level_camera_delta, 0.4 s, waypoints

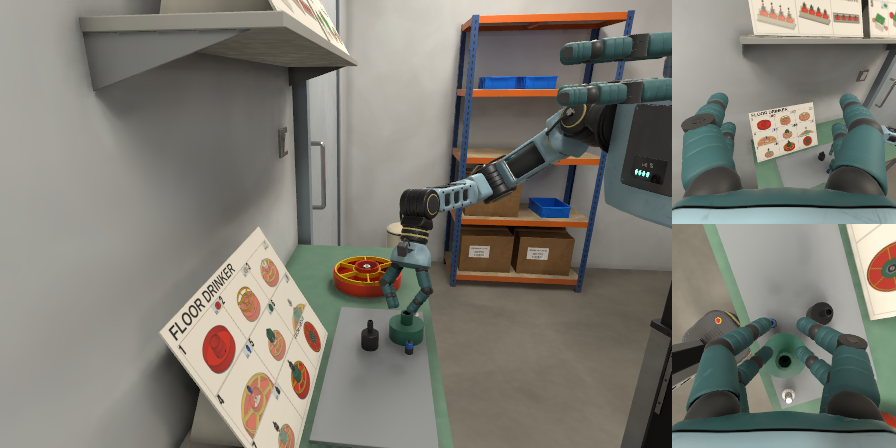R 142 450 811, -18 91 -38, -90 0 43, 25, tips 19 -21 131, 19 21 131, -19 22 131, -19 -21 131. L 238 -7 449, -89 7 45, 45 -1 89, 112, tips 19 66 131, 19 -66 131, -19 -66 131, -19 66 131. Base. Camera 560, 0 31 95, 100 1 0

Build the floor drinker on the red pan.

R509506456500487500499t500500500i500499500m500500500r500500500 L500500500500500500500 B500500500
